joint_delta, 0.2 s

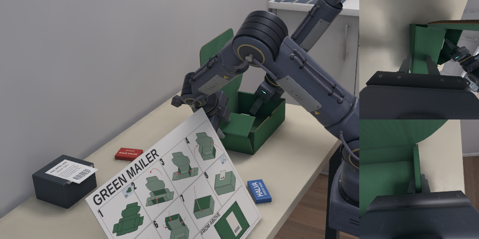R joints -23 42 -24 108 -43 4 39, 553 -159 23, 51 5 -86, 11 -99 1, 9. L joints 12 37 12 96 18 46 -9, 505 106 87, 7 -63 -77, 9 -76 64, 40. Torso joints 458. Base. Camera -306 1340 832, 55 -71 -44, -80 -59 -6

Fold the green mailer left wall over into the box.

R475527457506502448515499 L391499443486433493612501 T499 B500500500
